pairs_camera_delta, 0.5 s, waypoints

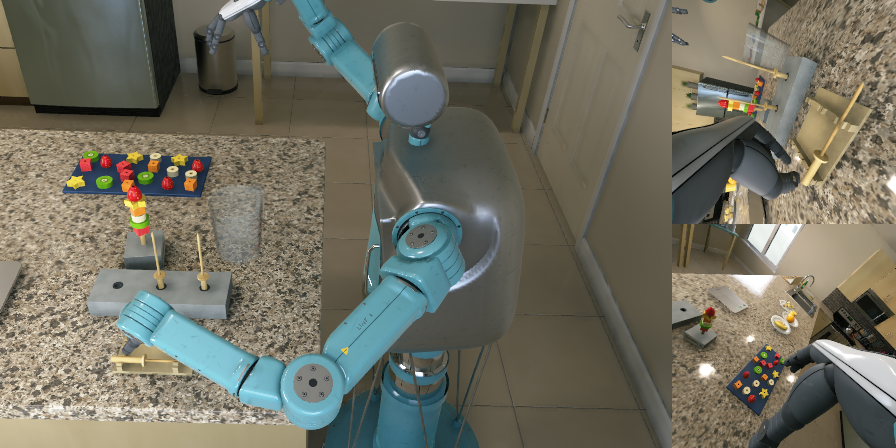R -222 -398 1472, -3 79 62, -100 -2 -3, 96, tips 15 -12 123, 21 106 124, 4 106 125. L -380 216 1188, -53 66 53, -2 62 -79, 5, tips 16 -32 123, 16 -61 124, 6 -44 73. Base. Camera 991, 4 -78 -62

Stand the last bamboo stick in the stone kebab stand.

L: position x=+0 y=+3 z=+3 grip=+5 thumb thumb_x=-1 thumb_y=+4 thumb_z=+1 index index_x=-1 index_y=-3 index_z=+1 middle middle_x=+0 middle_y=+0 middle_z=+1 | base forward=+0 left=+0 turn_left=+0.0
